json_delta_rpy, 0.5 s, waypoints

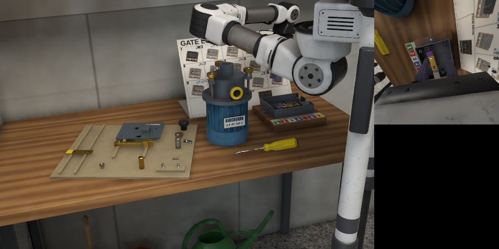R 478 -398 155, 11 9 -99, 67 -74 0, 34. Base. Camera 10 1050 663, 46 -79 -41, -88 -48 -5

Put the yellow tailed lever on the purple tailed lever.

{"arm": {"position": {"x": 176.9, "y": 88.9, "z": 60.9}, "rotation": {"roll": -0.1, "pitch": 0.0, "yaw": -4.8}}, "base": {"forward": -0.1, "left": 0.0, "turn_left": 0.0}}
